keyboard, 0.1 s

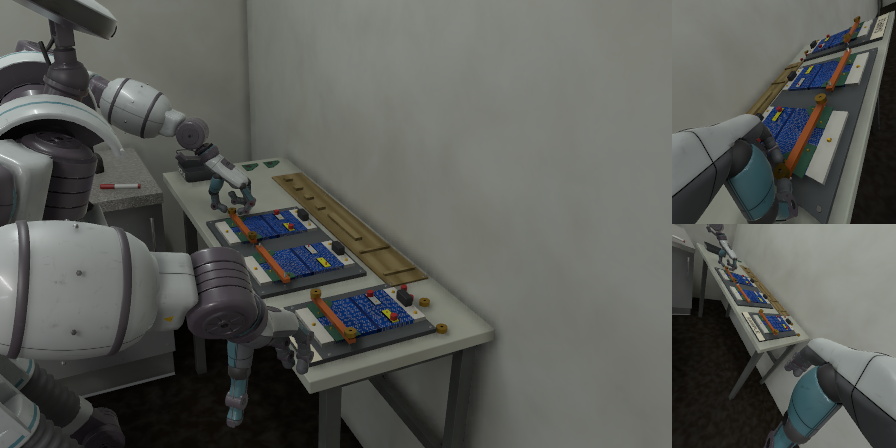R -88 629 791, 0 100 0, 51 0 86, 119, tips 21 -14 152, 30 130 154, 6 130 155. L -279 802 1781, -1 100 0, -98 -1 18, 14, tips 25 -34 133, 26 -83 135, 8 -54 92. Base. Camera 824, 1 42 91, 100 -2 0

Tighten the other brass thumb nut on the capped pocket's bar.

L> q5 x1
